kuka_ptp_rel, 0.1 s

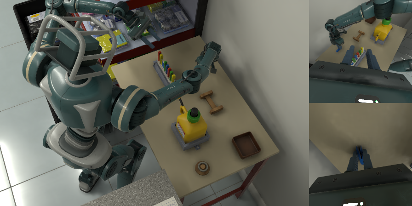R joints 75 25 -95 30 -75 66 126, 642 -290 16, 11 20 -97, -83 56 2, 15. L joints 95 27 -86 101 -67 42 -37, 436 -104 319, 2 -82 -57, -96 14 -23, 36. Torso joints 365. Base. Camera -532 -620 1596, 46 24 -86, 49 -87 1

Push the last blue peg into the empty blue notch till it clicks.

R: PTP_REL {A1 1.56, A2 2.41, A3 -0.10, A4 4.57, A5 -0.41, A6 0.30, A7 1.73}
R: GRIP(0.2)
L: PTP_REL {A1 -0.06, A2 -0.04, A3 0.01, A4 -0.11, A5 0.04, A6 0.03, A7 -0.10}
